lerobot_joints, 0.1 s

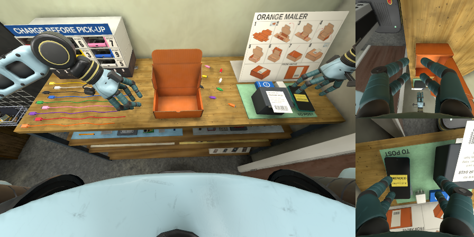R joints 96 74 -95 60 94 -92 -98, 468 -581 956, 2 5 -100, 10 99 5, 87, tips 19 -52 131, 19 51 132, -19 52 131, -19 -51 131. L joints 83 72 -76 126 110 -72 -126, 385 148 1001, 1 -50 -86, 100 2 0, 22, tips 19 19 131, 19 -19 131, -19 -19 131, -19 19 131. Torso joints 669. Base. Camera 118 -3 1351, 48 -1 -88, -2 -100 0
{"right_j1.pos": 96.1, "right_j2.pos": 73.8, "right_j3.pos": -94.5, "right_j4.pos": 60.2, "right_j5.pos": 93.5, "right_j6.pos": -91.5, "right_j7.pos": -97.7, "right_grip.pos": 77, "right_thumb_x.pos": 18.9, "right_thumb_y.pos": -51.7, "right_thumb_z.pos": 130.9, "right_index_x.pos": 18.6, "right_index_y.pos": 51.1, "right_index_z.pos": 131.5, "right_middle_x.pos": -18.6, "right_middle_y.pos": 51.8, "right_middle_z.pos": 130.9, "right_ring_x.pos": -18.6, "right_ring_y.pos": -51.3, "right_ring_z.pos": 131.3, "left_j1.pos": 83.2, "left_j2.pos": 72.1, "left_j3.pos": -75.8, "left_j4.pos": 126.5, "left_j5.pos": 110.1, "left_j6.pos": -72.5, "left_j7.pos": -126.3, "left_grip.pos": 19, "left_thumb_x.pos": 19.0, "left_thumb_y.pos": 19.1, "left_thumb_z.pos": 131.2, "left_index_x.pos": 18.6, "left_index_y.pos": -18.6, "left_index_z.pos": 130.8, "left_middle_x.pos": -18.6, "left_middle_y.pos": -19.2, "left_middle_z.pos": 131.3, "left_ring_x.pos": -18.6, "left_ring_y.pos": 18.8, "left_ring_z.pos": 131.1, "t1.pos": 669.5, "forward.pos": 0.0, "left.pos": 0.0, "turn_left.pos": 0.0}

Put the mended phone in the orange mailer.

{"right_j1.pos": 92.4, "right_j2.pos": 64.0, "right_j3.pos": -94.8, "right_j4.pos": 37.6, "right_j5.pos": 92.9, "right_j6.pos": -89.0, "right_j7.pos": -109.2, "right_grip.pos": 78, "right_thumb_x.pos": 18.8, "right_thumb_y.pos": -51.7, "right_thumb_z.pos": 130.8, "right_index_x.pos": 18.6, "right_index_y.pos": 51.2, "right_index_z.pos": 131.3, "right_middle_x.pos": -18.6, "right_middle_y.pos": 51.7, "right_middle_z.pos": 130.6, "right_ring_x.pos": -18.6, "right_ring_y.pos": -52.4, "right_ring_z.pos": 130.9, "left_j1.pos": 83.2, "left_j2.pos": 72.1, "left_j3.pos": -75.8, "left_j4.pos": 126.5, "left_j5.pos": 110.2, "left_j6.pos": -72.6, "left_j7.pos": -126.3, "left_grip.pos": 20, "left_thumb_x.pos": 19.1, "left_thumb_y.pos": 19.2, "left_thumb_z.pos": 131.2, "left_index_x.pos": 18.6, "left_index_y.pos": -19.0, "left_index_z.pos": 130.9, "left_middle_x.pos": -18.6, "left_middle_y.pos": -18.9, "left_middle_z.pos": 131.1, "left_ring_x.pos": -18.6, "left_ring_y.pos": 18.9, "left_ring_z.pos": 131.1, "t1.pos": 669.4, "forward.pos": 0.0, "left.pos": 0.0, "turn_left.pos": 0.0}
